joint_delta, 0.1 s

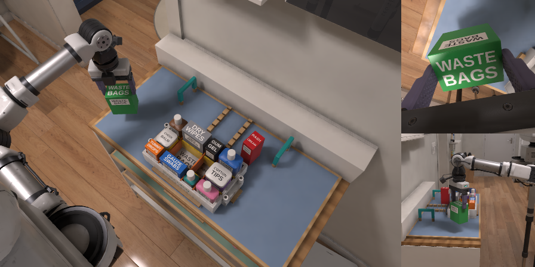R joints -95 100 79 100 78 99 -48, 603 344 165, 0 0 -100, 65 -76 0, 82. Torso joints 596. Base. Camera 319 -255 908, 38 34 -86, 64 -77 -3

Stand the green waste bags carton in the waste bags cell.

R508554460506437524512496 B500500500
